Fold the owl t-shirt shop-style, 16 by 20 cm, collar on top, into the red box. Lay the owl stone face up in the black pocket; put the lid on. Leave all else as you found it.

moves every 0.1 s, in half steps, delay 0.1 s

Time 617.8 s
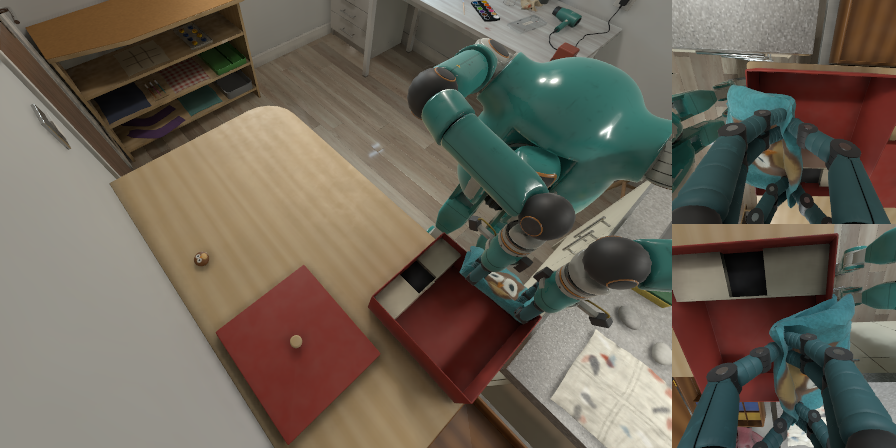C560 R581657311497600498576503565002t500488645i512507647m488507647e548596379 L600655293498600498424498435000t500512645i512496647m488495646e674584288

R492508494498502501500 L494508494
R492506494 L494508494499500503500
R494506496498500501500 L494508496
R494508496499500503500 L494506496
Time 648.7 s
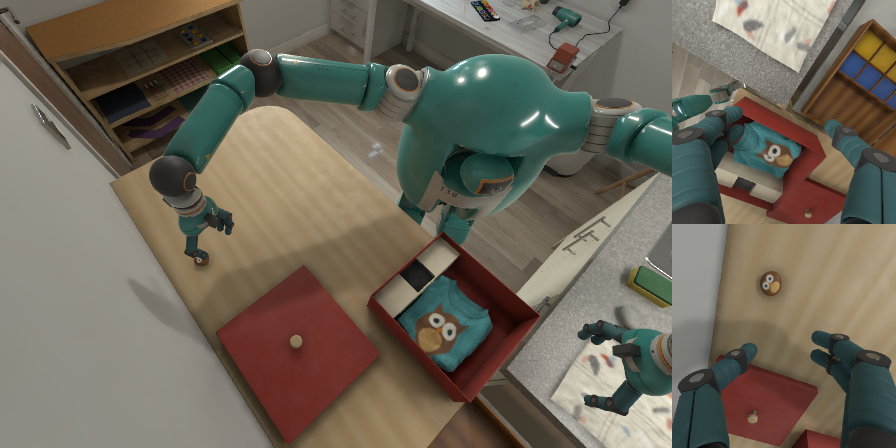C560 R430665333498600495542505590060t500461646i512538646m488538646e461604404 L615643264500600500464500407091t500555645i512447647m488447647e670587314

R455538510
R458538509
R460538507
R464534506
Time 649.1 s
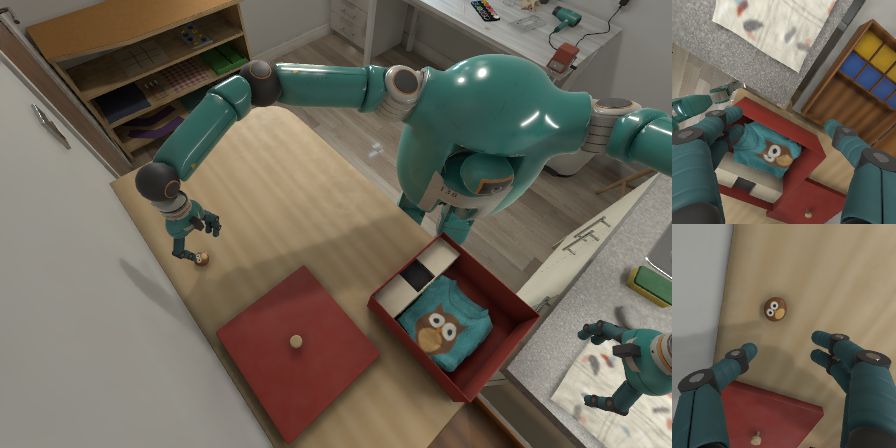C560 R419673335498600495543505590060t500461646i512538646m488538646e461609401 L615643264500600500464500407091t500555645i512447647m488447647e670587314

R479522504
hold
hold
hold
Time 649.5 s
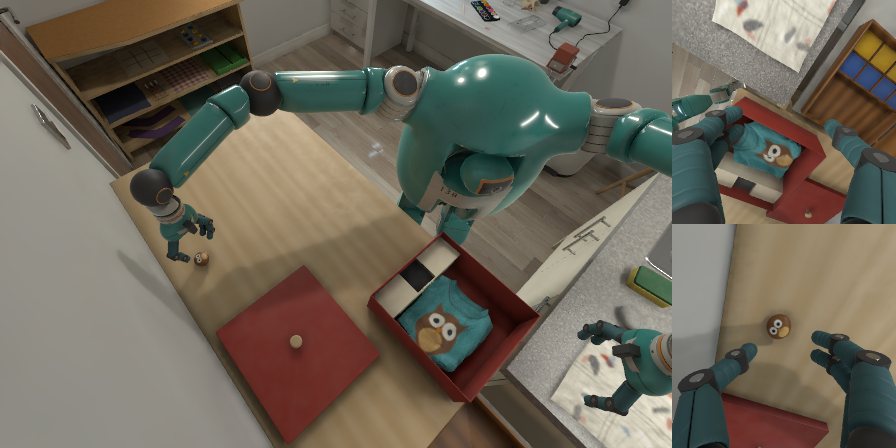C560 R414678336498600495543505590060t500461646i512538646m488538646e461612398 L615643264500600500464500407091t500555645i512447647m488447647e670587314

R497504495 L500500500
R493510493502500500500
R489514492504500499500
R487516492504500499500
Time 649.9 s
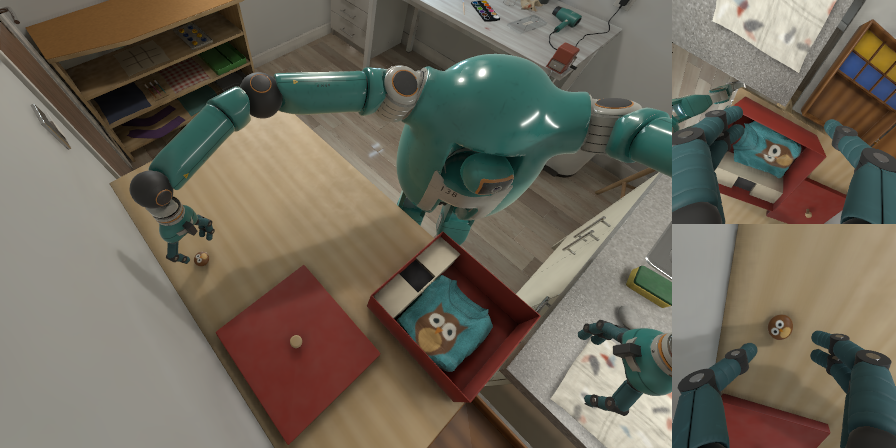C560 R414679336498600496543505590060t500461646i512538646m488538646e461612396 L615643264500600500464500407091t500555645i512447647m488447647e670587314

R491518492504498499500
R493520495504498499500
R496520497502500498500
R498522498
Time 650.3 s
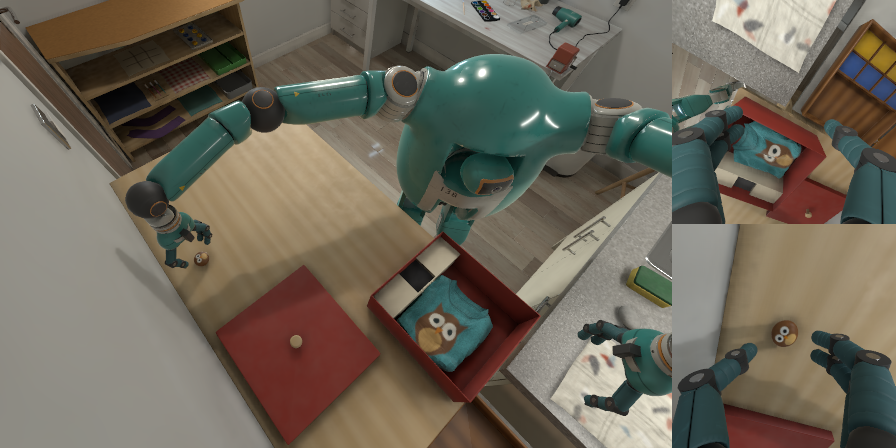C560 R412683334499600499543501590060t500461646i512538646m488538646e463616389 L615643264500600500464500407091t500555645i512447647m488447647e670587314

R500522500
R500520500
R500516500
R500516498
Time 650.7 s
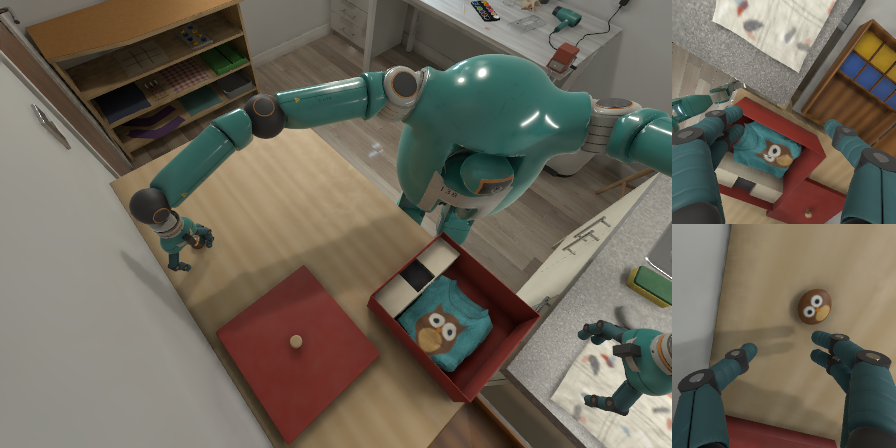C560 R411688334500600499543501590060t500461646i512538646m488538646e463619388 L615643264500600500464500407091t500555645i512447647m488447647e670587314

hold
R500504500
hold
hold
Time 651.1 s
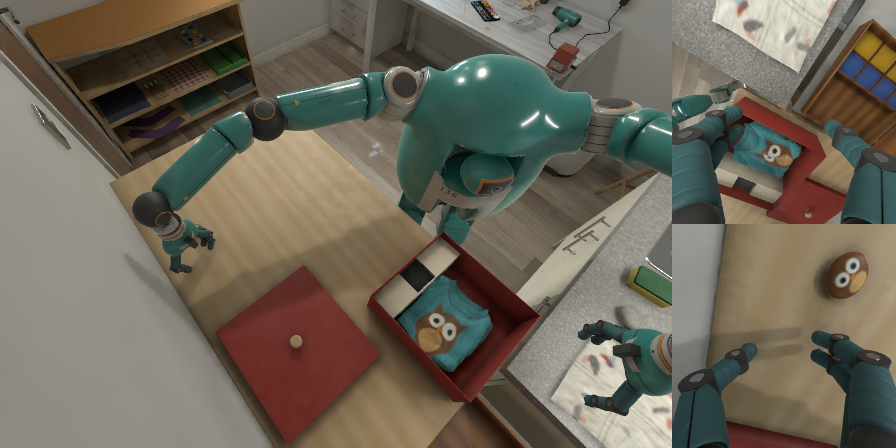C560 R412690334500600499543501590060t500461646i512538646m488538646e463620388 L615643264500600500464500407091t500555645i512447647m488447647e670587314

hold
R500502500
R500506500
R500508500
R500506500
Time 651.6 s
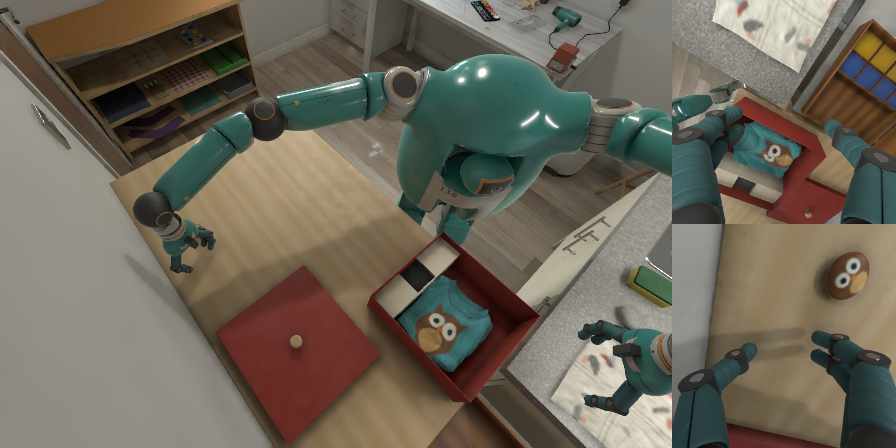C560 R412690334500600500543501590060t500461646i512538646m488538646e463620388 L615643264500600500464500407091t500555645i512447647m488447647e670587314

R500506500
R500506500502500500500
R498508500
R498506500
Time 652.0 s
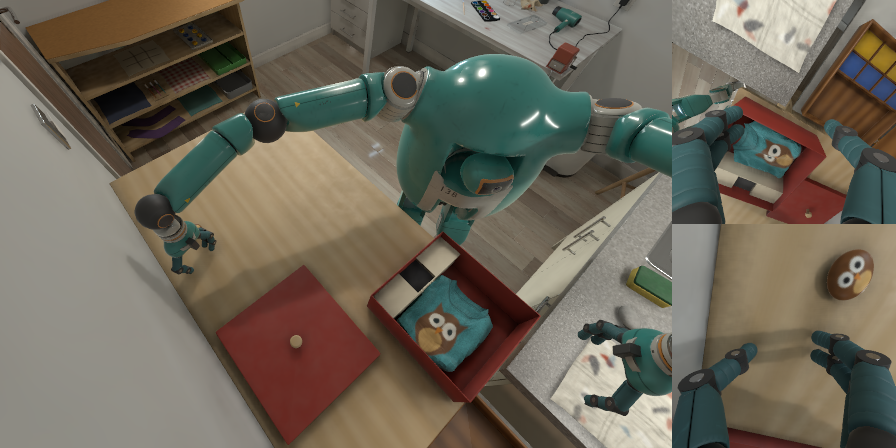C560 R412692334500600500543500590060t500461646i512538646m488538646e463621387 L615643264500600500464500407091t500555645i512447647m488447647e670587314

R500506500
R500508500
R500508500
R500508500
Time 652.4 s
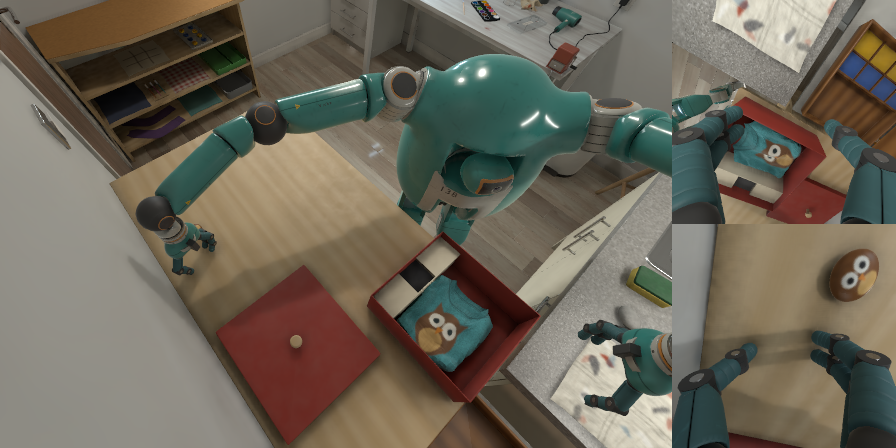C560 R411694334500600500543500590060t500461646i512538646m488538646e463622387 L615643264500600500464500407091t500555645i512447647m488447647e670587314

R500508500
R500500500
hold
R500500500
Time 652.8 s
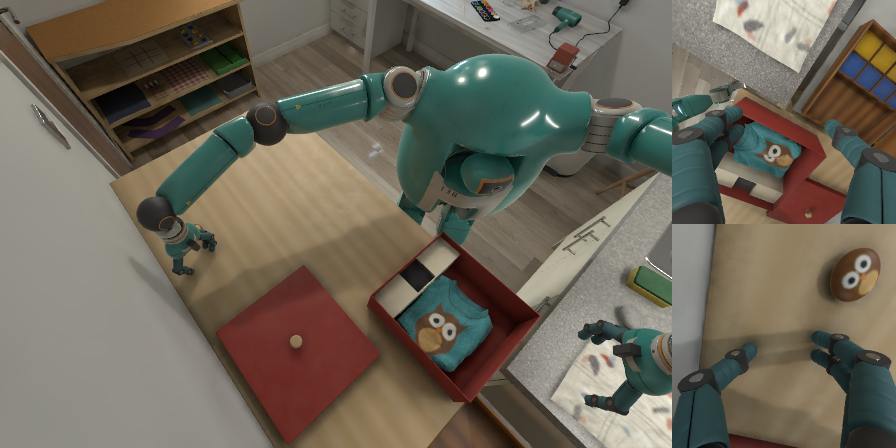C560 R411694334500600500543500590060t500461645i512538646m488538646e463623386 L615643264500600500464500407091t500555645i512447647m488447647e670587314

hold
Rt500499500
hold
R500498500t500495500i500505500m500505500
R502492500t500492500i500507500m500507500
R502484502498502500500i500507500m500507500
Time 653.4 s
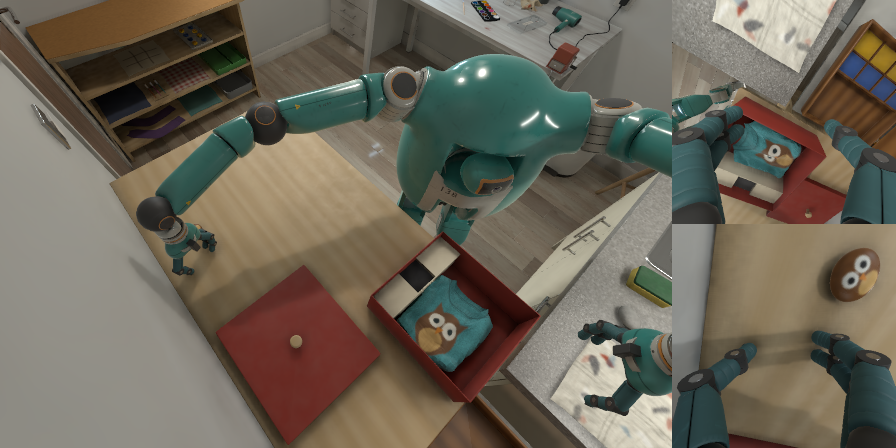C560 R411694334500600500543500590062t500460645i512539646m488539646e463622387 L615643264500600500464500407091t500555645i512447647m488447647e670587314

R499478504t500496500
R499476504498500500500
R500476502
R499476504498500502500
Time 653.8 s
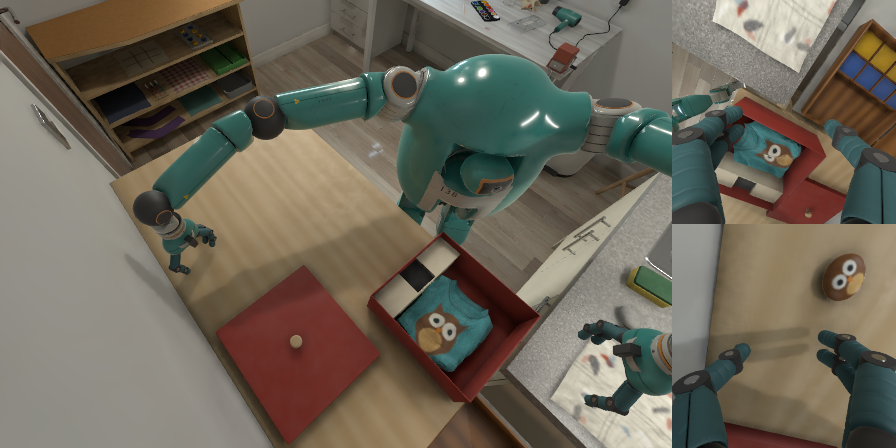C560 R412690335500600499543501590075t500453646i512545646m488545646e463620389 L615643264500600500464500407091t500555645i512447647m488447647e670587314

R499478506
R499482508498500502500
R499486508496502499500
R498488510496504499500
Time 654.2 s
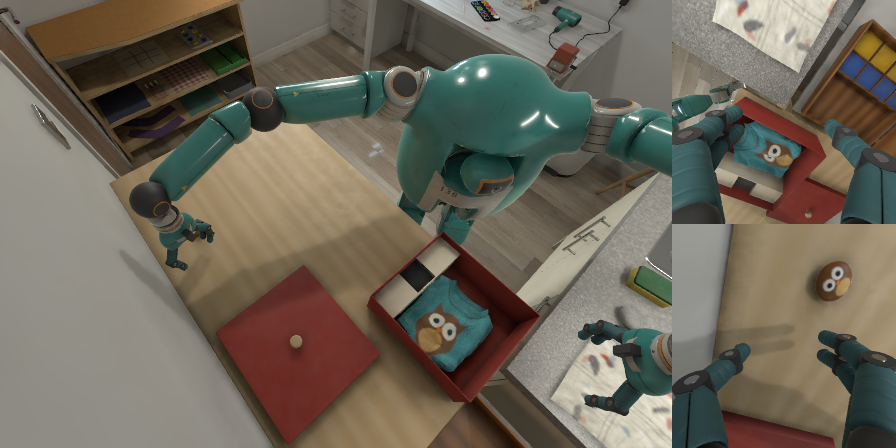C560 R411685336499600498543503590075t500453646i512545646m488545646e462617392 L615643264500600500464500407091t500555645i512447647m488447647e670587314

R496490513496504499500
R495492515496504499500
R493492519496504499500
R492492523498506500500
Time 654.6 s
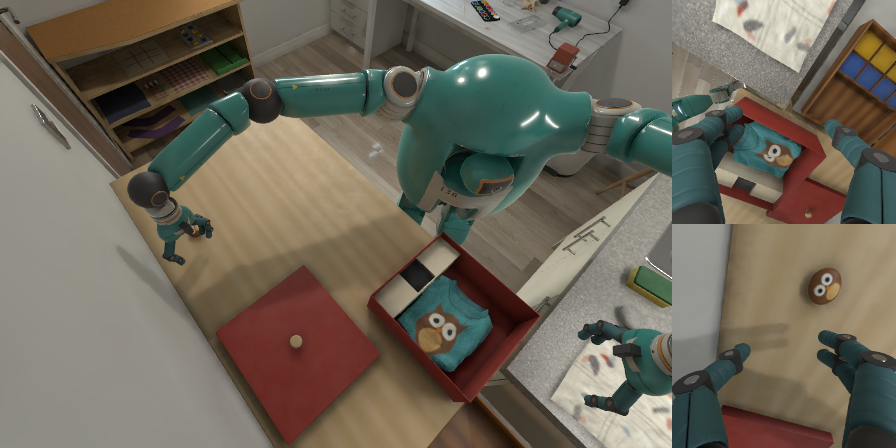C560 R411683338499600495546505589075t500453646i512545646m488545646e461615397 L615643264500600500464500407091t500555645i512447647m488447647e670587314

R491494525498506500500
R489494525496504499500
R487494526496504499500
R489496528496504499500
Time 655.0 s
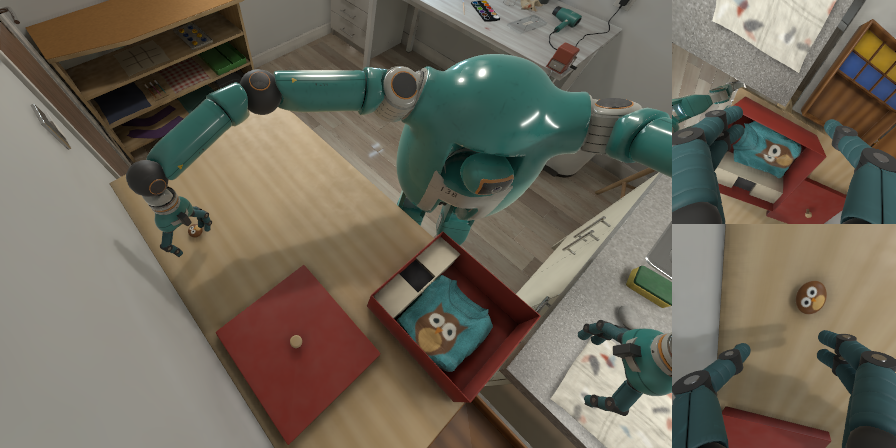C560 R408681344499600492549507587075t500453646i512545646m488545646e460613402 L615643264500600500464500407091t500555645i512447647m488447647e670587314

R489498528498504500500
R489498528498504500500
R489498526498504500500
R489498526498502500500
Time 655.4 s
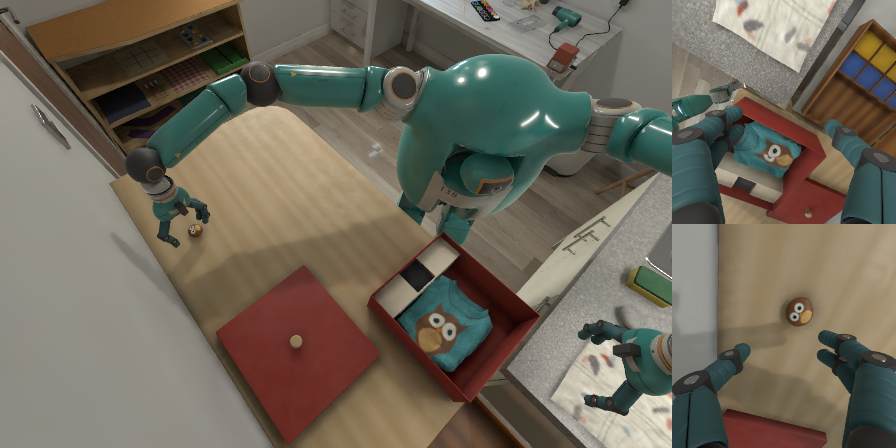C560 R406680350499600490552509585075t500453646i512545646m488545646e460612407 L615643264500600500464500407091t500555645i512447647m488447647e670587314

R489498525498502500500
R490500521498502500500
hold
hold
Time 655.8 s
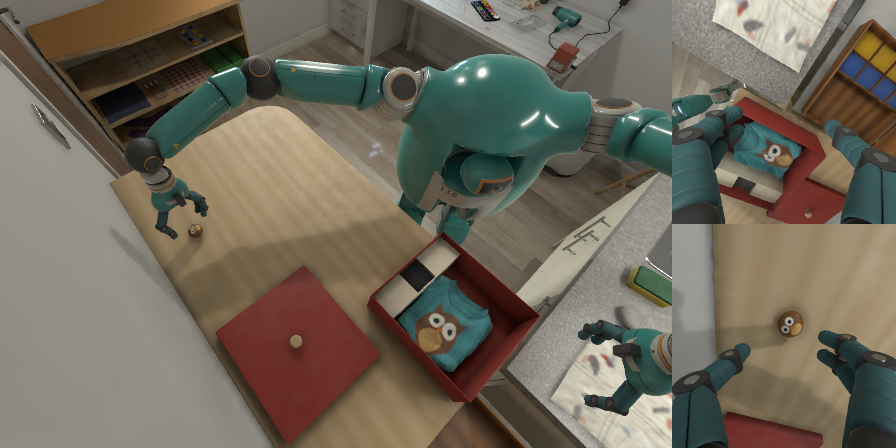C560 R403680355499599489554510584075t500453646i512545646m488545646e460611411 L615643264500600500464500407091t500555645i512447647m488447647e670587314

R500498500
hold
hold
R500502500
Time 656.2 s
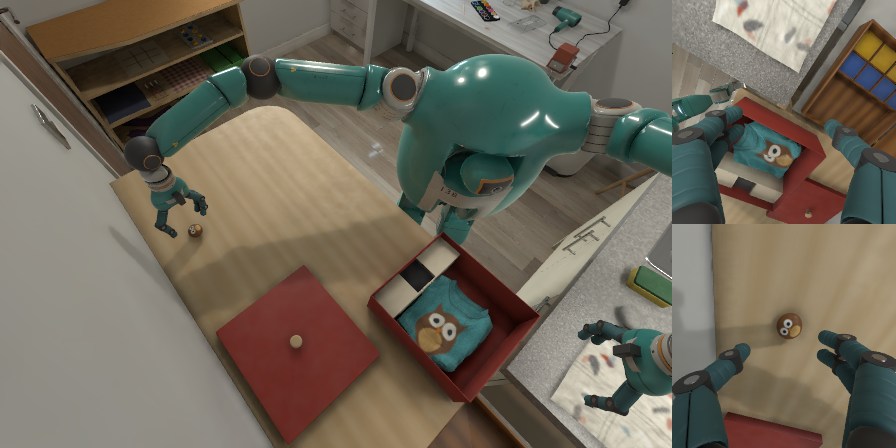C560 R403680355499599489554510584075t500453646i512545646m488545646e460611411 L615643264500600500464500407091t500555645i512447647m488447647e670587314

R500506500
R500510500
R500512500502498498500
R498512502504496499500
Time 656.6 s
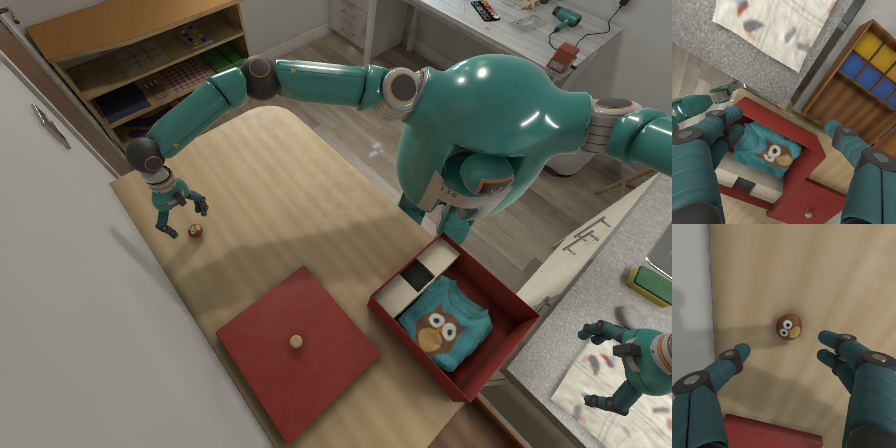C560 R403681355499599489554510584075t500453646i512545646m488545646e460611411 L615643264500600500464500407091t500555645i512447647m488447647e670587314

R498514502
R498516502504498501500
R498516502504496501500
R498516502504496501500
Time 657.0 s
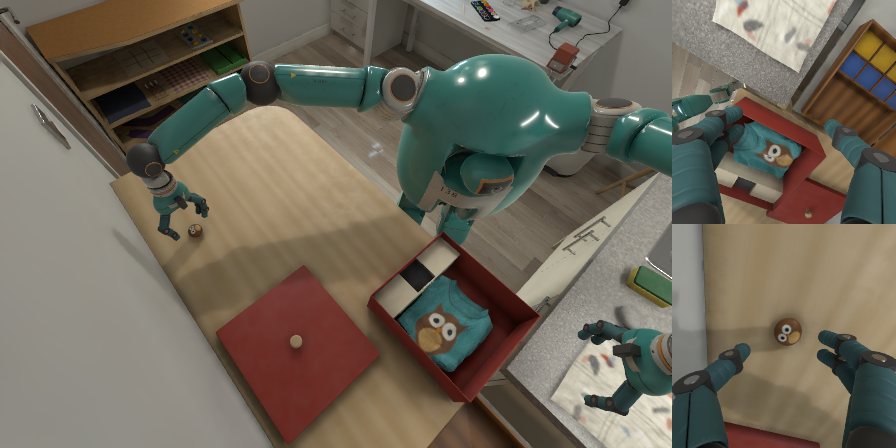C560 R403684356500600492551507585075t500453646i512545646m488545646e459613408 L615643264500600500464500407091t500555645i512447647m488447647e670587314

R498516502
R500516500502498500500
R500514500504496499500
R498514502
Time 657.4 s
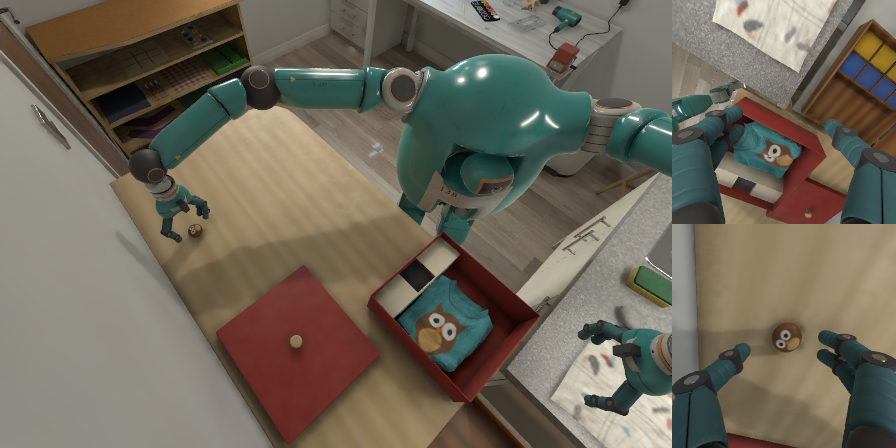C560 R403688356500600494549505587075t500453646i512545646m488545646e459615407 L615643264500600500464500407091t500555645i512447647m488447647e670587314

R498512502502498500500
R500510500502498500500
R500506500
hold
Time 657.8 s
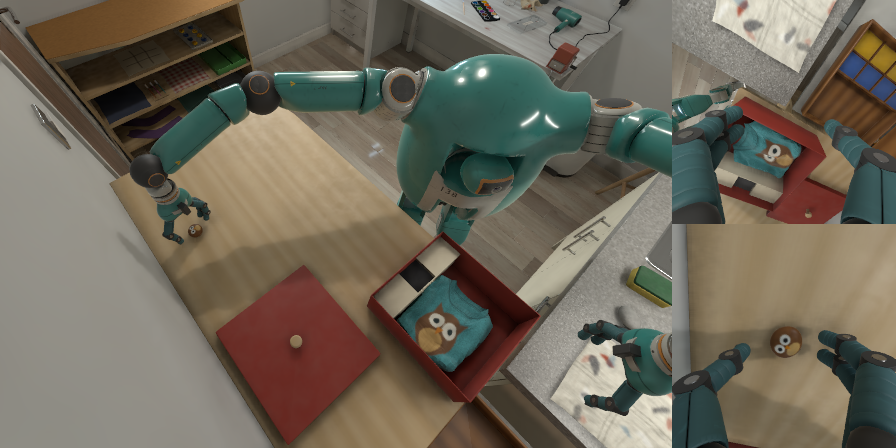C560 R402690356500600496548504588075t500453646i512545646m488545646e459617405 L615643264500600500464500407091t500555645i512447647m488447647e670587314

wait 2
R500502500
R500504500
R500506500
R500506500
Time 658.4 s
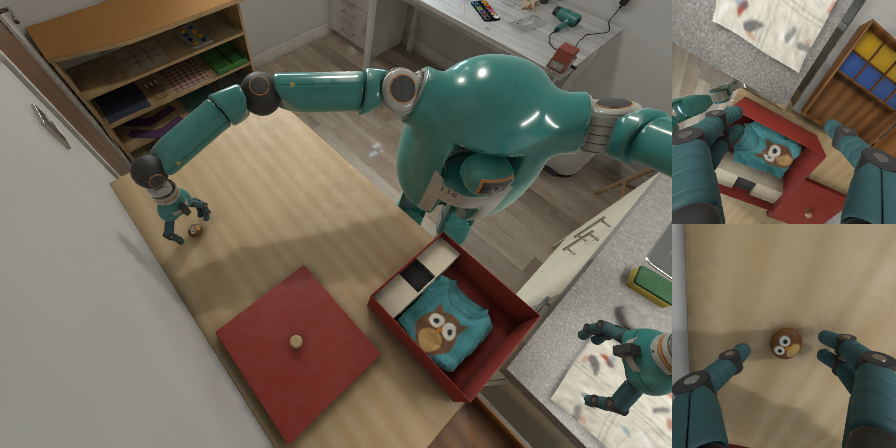C560 R402691356500600496548503588075t500453646i512545646m488545646e459617405 L615643264500600500464500407091t500555645i512447647m488447647e670587314

R500506500
R500506500
R500506500
R500506500
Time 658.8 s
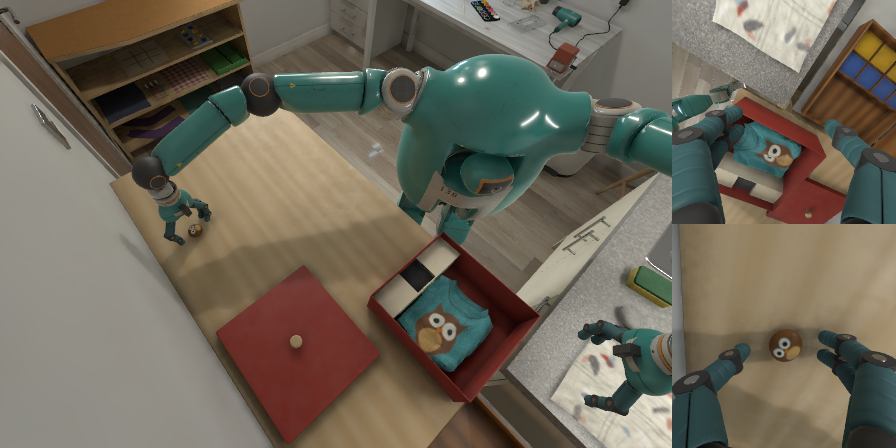C560 R402692356500600496548503588075t500453646i512545646m488545646e459618405 L615643264500600500464500407091t500555645i512447647m488447647e670587314

R500506500
R500506500
R500506500
R500506500
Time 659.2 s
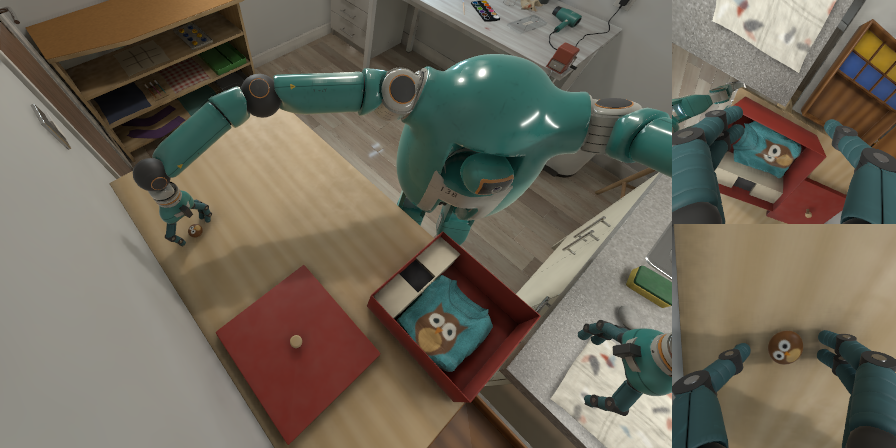C560 R402693356500600496548504588075t500453646i512545646m488545646e459618404 L615643264500600500464500407091t500555645i512447647m488447647e670587314

R500500500
hold
hold
hold
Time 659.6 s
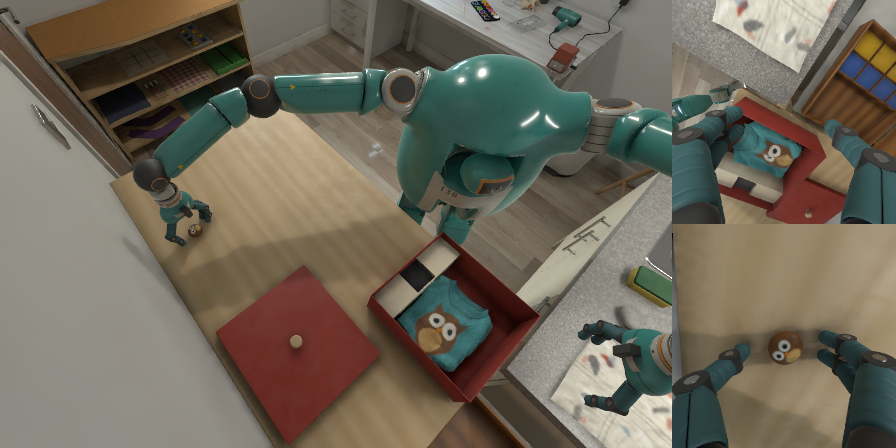C560 R402693356500600496548503588075t500453646i512546646m488545646e459618404 L615643264500600500464500407091t500555645i512447647m488447647e670587314

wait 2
Rt500506500i500494500m500494500
Rt500512500i500488500m500488500
Rt500512500i500488500m500488500
Rt500512500i500488500m500488500
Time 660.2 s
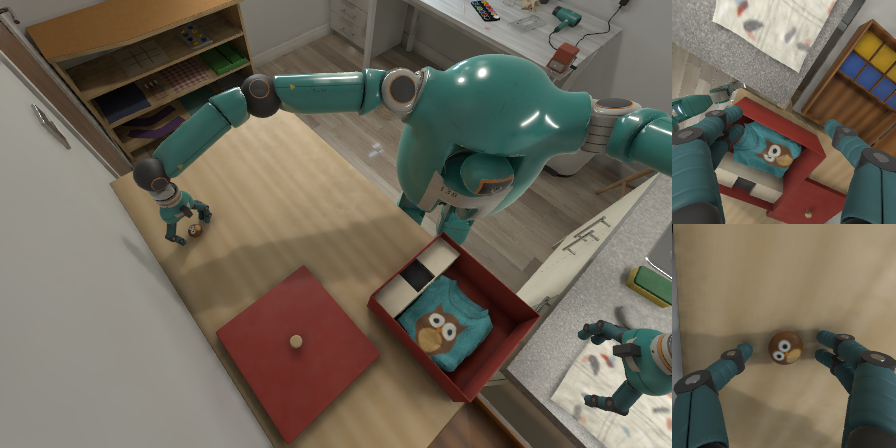C560 R402693356500600496548503588066t500458646i512541646m488541646e459618404 L615643264500600500464500407091t500555645i512447647m488447647e670587314

Rt500512500i500488500m500488500
Rt500512500i500488500m500488500
R500498500t500504500i500496500m500497500
Rt500505499i500497500m500497500
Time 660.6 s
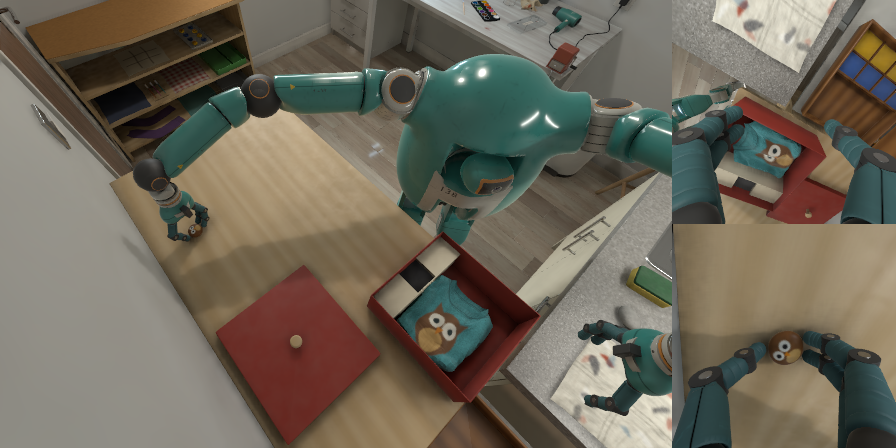C560 R402693356500600496548504588037t500473646i512527646m488526646e459618404 L615643264500600500464500407091t500555645i512447647m488447647e670587314

R500500500t500508498i500495499m500495499
Rt500511496i500492498m500492498
Rm500492498
Rt500511497i500491498m500490498
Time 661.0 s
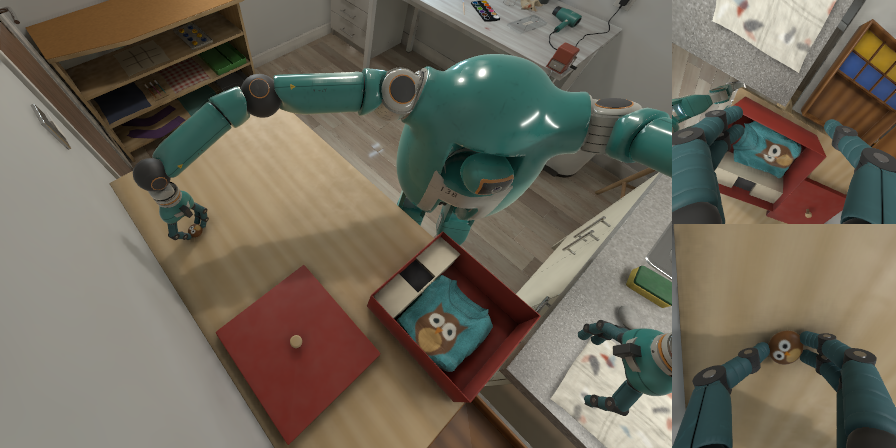C560 R402693356500600496548504588032t500476645i512525647m488525647e459618404 L615643264500600500464500407091t500555645i512447647m488447647e670587314

hold
hold
Rt500510497
hold
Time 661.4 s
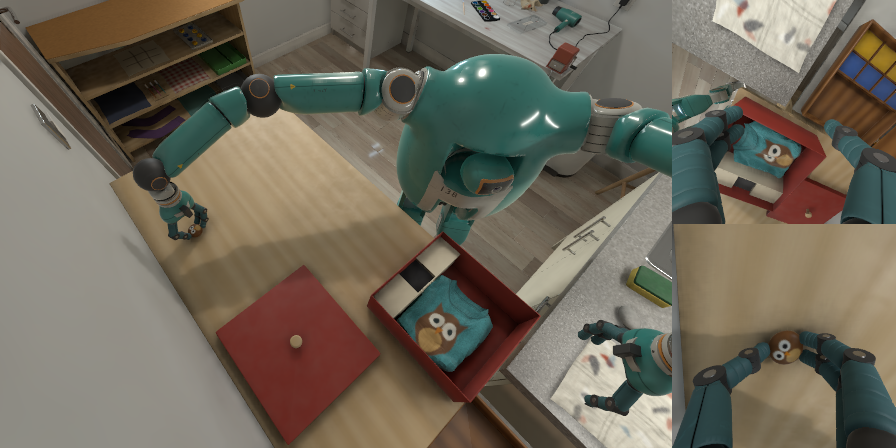C560 R402693356500600496548503588031t500476645i512524646m488524647e459618404 L615643264500600500464500407091t500555645i512447647m488447647e670587314

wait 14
R500488500
R502476500
R504466499
R508464499
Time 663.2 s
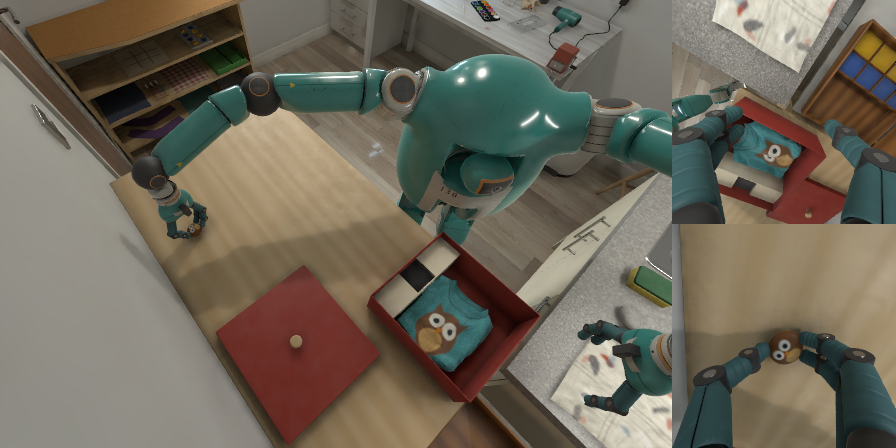C560 R402691356500600496548503588031t500476645i512524646m488524647e459617405 L615643264500600500464500407091t500555645i512447647m488447647e670587314

R510464500502500500500
R513464496502502500500
R519464493502504500500
R524466492502504500500
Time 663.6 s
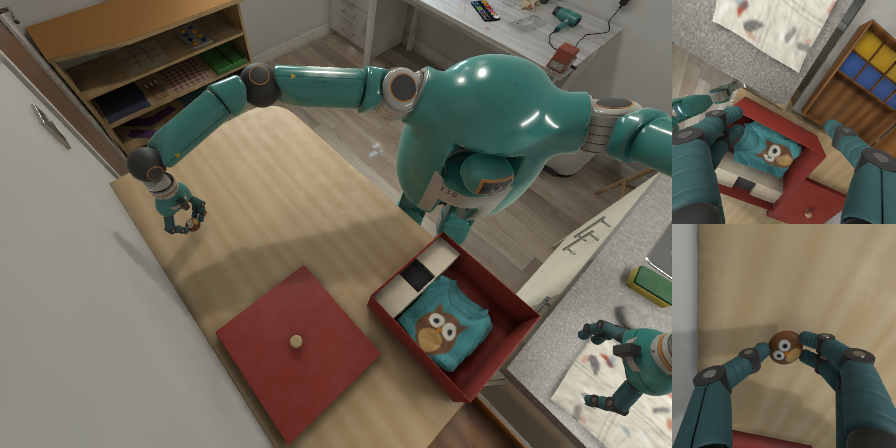C560 R405683356500600497549503587031t500476645i512524646m488524647e459613408 L615643264500600500464500407091t500555645i512447647m488447647e670587314

R530468493502504500500
R532472490502504500500
R534476490502504500500
R534478490500504500500
